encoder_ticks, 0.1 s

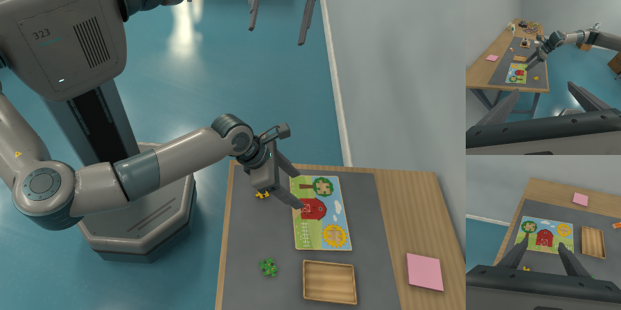R joints 82 1 -89 81 -120 58 37, 696 232 880, 41 46 -79, 75 -66 0, 79. L joints -28 67 64 124 -58 80 -8, 405 430 1084, 49 -68 -55, -64 -71 30, 128. Torso joints 632. Camera 920 -164 1602, -45 39 -81, 65 76 0
2986,2058,1039,2966,685,2710,2472,79,1728,2810,2780,3458,1385,2964,1959,128,632

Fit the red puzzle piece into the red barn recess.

2997,2087,1045,3026,688,2734,2497,79,1728,2810,2780,3458,1384,2964,1959,128,632
